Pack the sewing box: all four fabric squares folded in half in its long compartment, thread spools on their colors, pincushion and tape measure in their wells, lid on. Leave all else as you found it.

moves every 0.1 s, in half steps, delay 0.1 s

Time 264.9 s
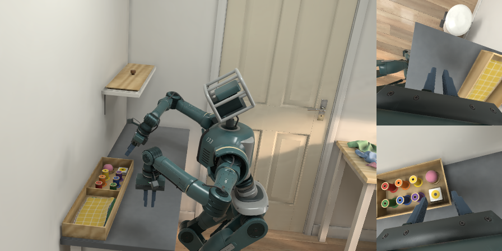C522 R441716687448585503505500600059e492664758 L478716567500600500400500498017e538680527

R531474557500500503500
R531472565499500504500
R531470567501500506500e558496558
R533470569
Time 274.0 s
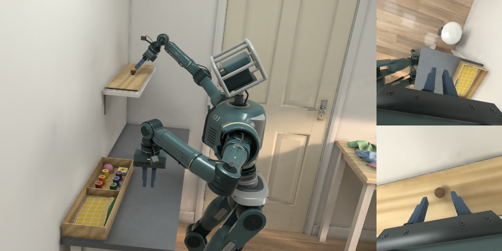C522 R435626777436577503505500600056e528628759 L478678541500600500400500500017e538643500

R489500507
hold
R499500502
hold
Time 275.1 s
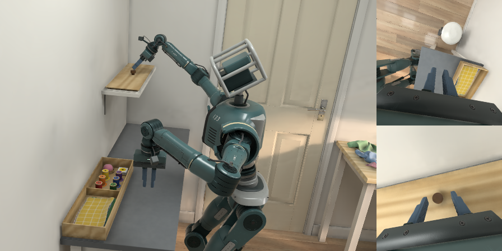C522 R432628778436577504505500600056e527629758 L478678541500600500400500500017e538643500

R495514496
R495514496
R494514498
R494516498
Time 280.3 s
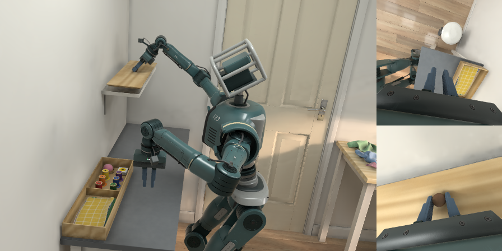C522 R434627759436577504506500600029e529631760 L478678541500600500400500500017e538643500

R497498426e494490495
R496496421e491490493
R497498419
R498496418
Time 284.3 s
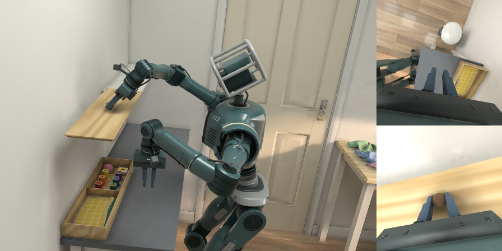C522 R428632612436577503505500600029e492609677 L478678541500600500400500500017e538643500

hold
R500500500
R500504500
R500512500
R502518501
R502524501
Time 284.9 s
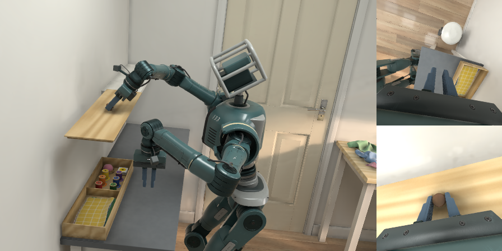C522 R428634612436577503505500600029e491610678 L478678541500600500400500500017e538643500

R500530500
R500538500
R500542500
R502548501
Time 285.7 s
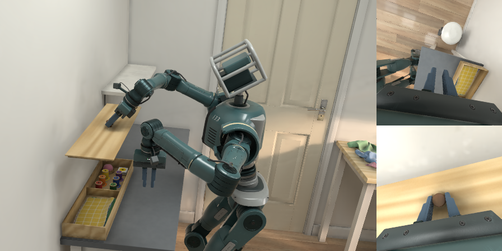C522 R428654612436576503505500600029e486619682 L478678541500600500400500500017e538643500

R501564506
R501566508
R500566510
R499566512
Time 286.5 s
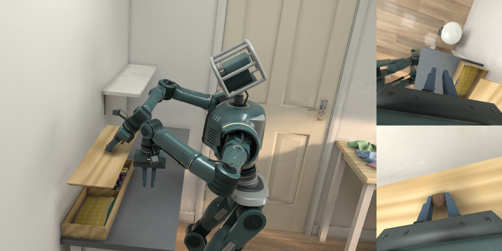C522 R427684616436577503505500600029e482632687 L478678541500600500400500500017e538643500

R497564510
R497562508
R495564509
R495560509502502501500
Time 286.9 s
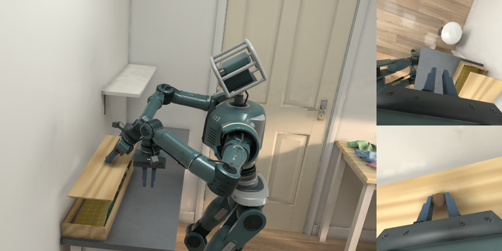C522 R427699618436577503505501600029e481639687 L478678541500600500400500500017e538643500

R494558508
R494552505
R494546505
R494536505
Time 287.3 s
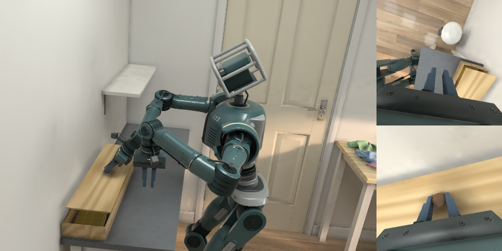C522 R425711620436577504506500600029e480646686 L478678541500600500400500500017e538643500

R495532503
R496524502
R496520502
R499512502
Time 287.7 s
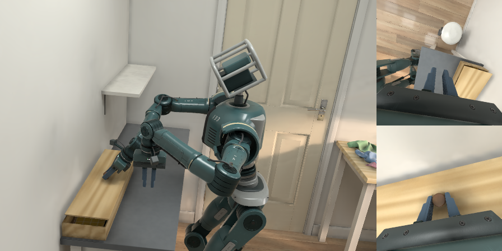C522 R424718620436576504506500600029e480650685 L478678541500600500400500500017e538643500

R500506500
R500502500
hold
hold
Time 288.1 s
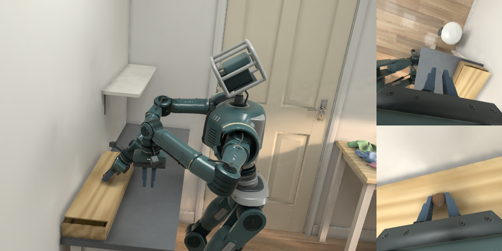C522 R423720620436577504506500600029e480650685 L478678541500600500400500500017e538643500

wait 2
R497498500
R496500499
R496502499
R493504499
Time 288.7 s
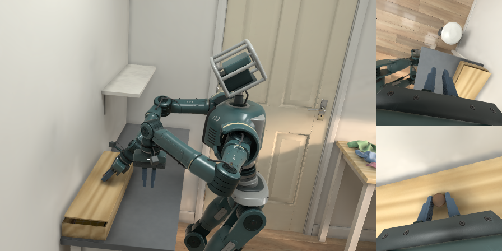C522 R423720620436577504506500600029e480651685 L478678541500600500400500500017e538643500

R492504501
R493506499498500499500
R496508499
R496508499
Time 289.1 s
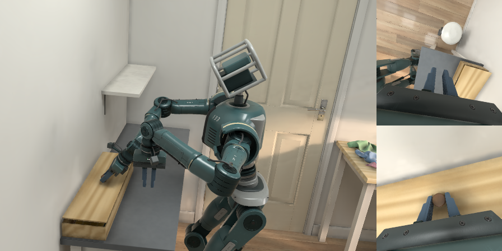C522 R421722620436577503505501600029e480652684 L478678541500600500400500500017e538643500

R497508500
R500506500
R500506500
hold
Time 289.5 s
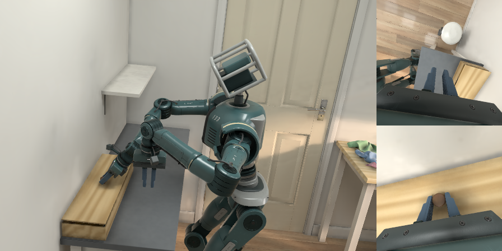C522 R420724620436577503506501600029e481653684 L478678541500600500400500500017e538643500

R500500500
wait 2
R500500500
hold
R500500500
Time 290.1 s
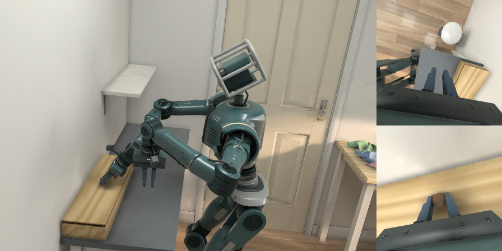C522 R420725620436577503506501600029e481654684 L478678541500600500400500500017e538643500

R500502500
R503504500
R503506500
R500506500
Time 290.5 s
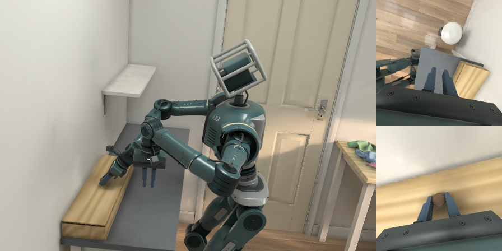C522 R420725620436577503505501600029e481655683 L478678541500600500400500500017e538643500

R500506500
R501506498502498501500
R501506498
R500506500
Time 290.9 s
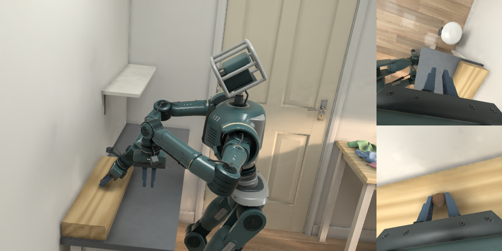C522 R420727620436577503505500600029e481655683 L478678541500600500400500500017e538643500

hold
R500508500
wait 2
R500504500
R500502500500500497531
hold
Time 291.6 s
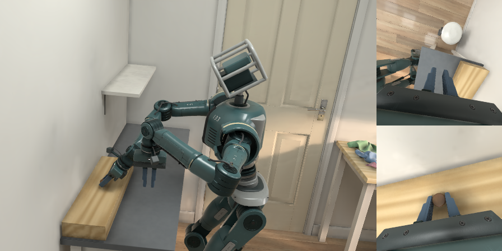C522 R420727620436576503505500600030e481655683 L478678541500600500400500500017e538643500

R500500500
hold
hold
hold
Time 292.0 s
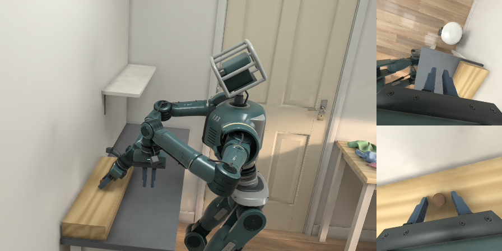C522 R420727620436577503505500600060e481656683 L478678541500600500400500500017e538643500

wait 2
R503496500
R506492499
R510486500500500503500
R513478500e498480503
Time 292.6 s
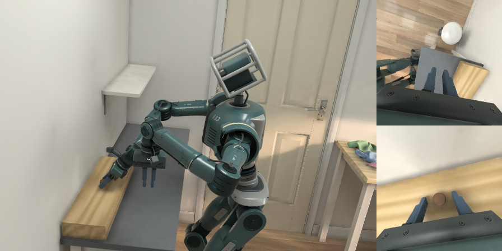C522 R421726620436577503505500600060e481654684 L478678541500600500400500500017e538643500

R518472499e498474506
R523470500500502503505
R528474499501500506500
R530478498501500506509
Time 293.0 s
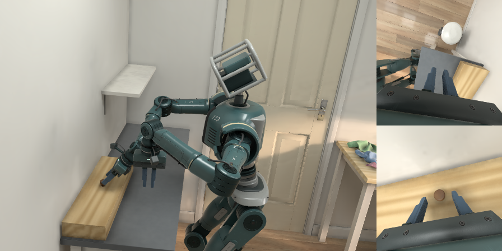C522 R426720620434575503505500600065e480649686 L478678541500600500400500500017e538643500

R530482498501498508500
R530486498500494510509
R532488502501490511500
R532490502501488511510
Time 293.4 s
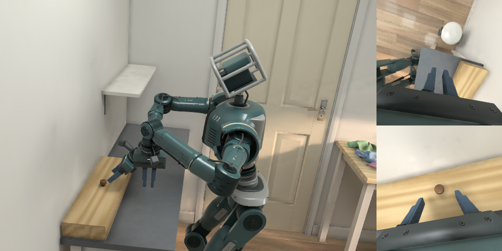C522 R433716620429571501502501600080e480647688 L478678541500600500400500500017e538643500

R531492499500486513500
R531492499500486513510
R532494502499486512500
R532498502500486510507e501492508
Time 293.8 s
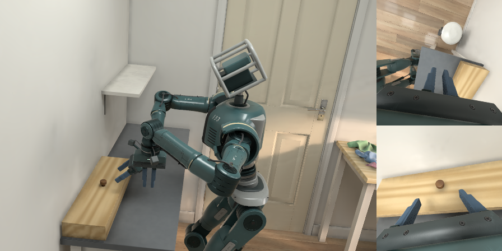C522 R440714620423564493491500600099e480645692 L478678541500600500400500500017e538643500

R531502499500488510500
R531502496500488510504
R530504498498488509500
R527508501498488509500
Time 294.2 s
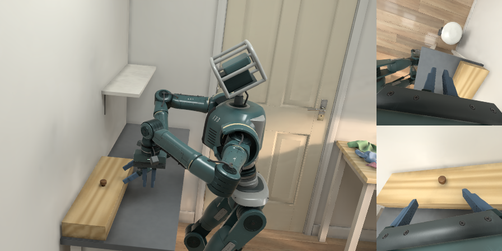C522 R447714620420558485482500598109e480645693 L478678541500600500400500500017e537644500

R521508499499490507500
R517506498499492504500
R511504499
R507504501500498503500
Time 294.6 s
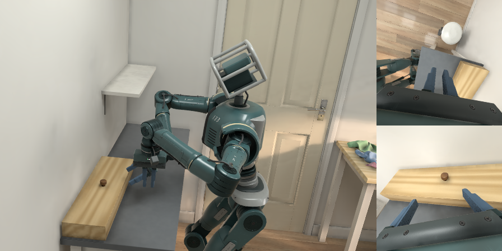C522 R451716620418554479475500597109e480647694 L478678541500600500400500500017e537644500

hold
hold
hold
R502496504500500497500 L500500500500500500540
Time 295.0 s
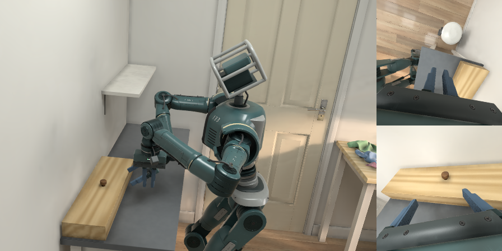C522 R452716620418553478474500597109e480647694 L478678541500600500400500500017e537644500

R504492511501502496500 L500500500500500500540
R508488519501504493500 L500500500500500500540
R513484525500504490500e504476518 L500500500500500500540
R515478532501506488500 L500500500500500500540
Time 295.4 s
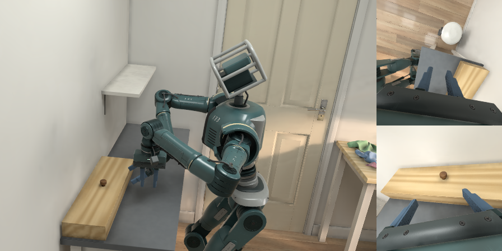C522 R453714623420556480476500597109e481644697 L478678541500600500400500500041e537643500

R516476538503508487500 L500500500500500500540
R518476539502508484500 L500502500500500500540
R519474538502508484500 L500500500500500500540
R519474538502508484500 L500500500500500500537
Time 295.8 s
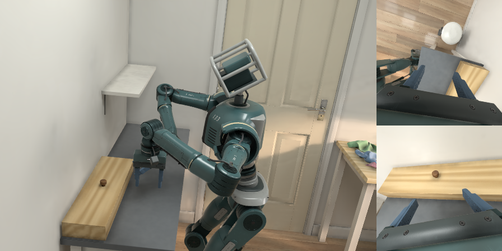C522 R457709631425565485482501598109e482638705 L478679541500600500400500500077e538643500

R519476538502508484500e514466534
R518476539502508484500
R516474538504506485500
R516476535503506487500
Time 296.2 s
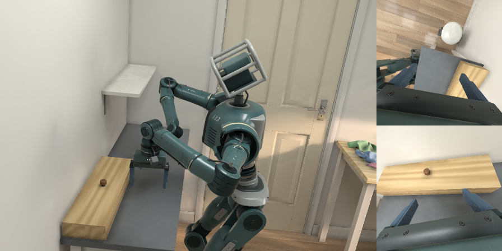C522 R461703640433573491487501599109e486631713 L478679541500600500400500500110e538643500

R513482528501506488500
R510486520502504491500
R506492512502504494500
hold
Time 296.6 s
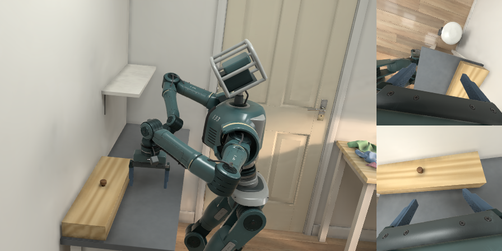C522 R463699645438579494491500600109e488628718 L478678541500600500400500500110e538643500

R499498502500500500500
R500500500
hold
hold
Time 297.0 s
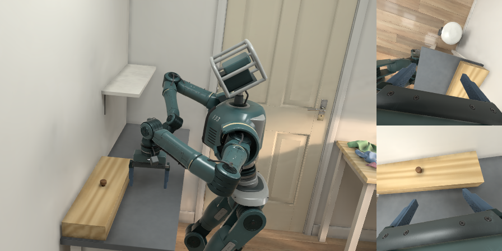C522 R463699646439579494491500600109e488628718 L478678541500600500400500500110e538643500

hold
hold
hold
hold
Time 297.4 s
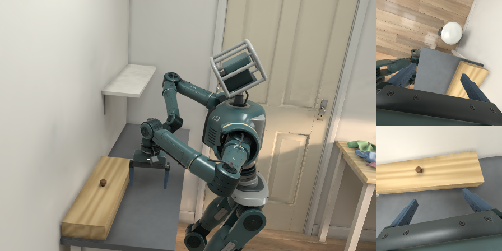C522 R463699646439579495491500600109e488628718 L478678541500600500400500500110e538643500

hold
hold
hold
hold
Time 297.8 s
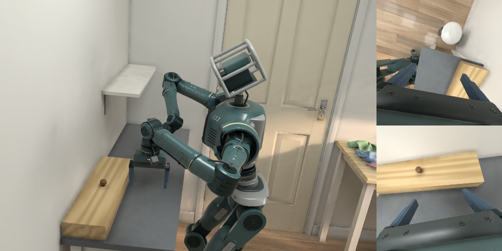C522 R463699646439579495491500600109e488628718 L478678541500600500400500500110e538643500

done
